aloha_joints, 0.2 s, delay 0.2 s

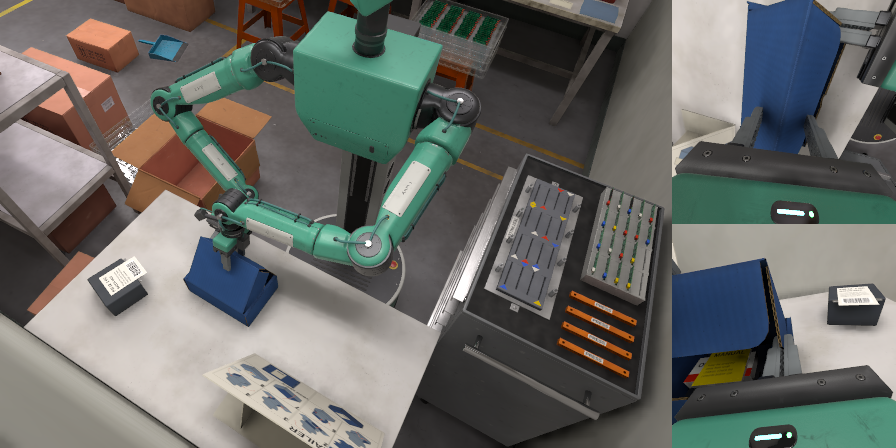R joints 25 58 -89 115 -56 -75 116, 475 -299 103, 98 -8 -18, -8 -100 2, 2. L joints 72 -6 -95 84 61 -86 -2, 496 -184 171, 19 0 -98, -98 7 -19, 56. Torso joints 760. Base. Camera 955 277 1249, -53 -19 -82, -41 91 5
[1.250, -0.107, -1.657, 1.464, 1.067, -1.493, -0.031, 0.51, 0.444, 1.018, -1.548, 2.012, -0.982, -1.302, 2.028, 0.02, 0.760, 0.000, 0.000, 0.000]

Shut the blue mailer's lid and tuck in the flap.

[1.240, -0.105, -1.660, 1.454, 1.067, -1.483, -0.035, 0.51, 0.447, 1.026, -1.549, 2.021, -0.977, -1.289, 2.031, 0.18, 0.759, 0.000, 0.000, 0.000]
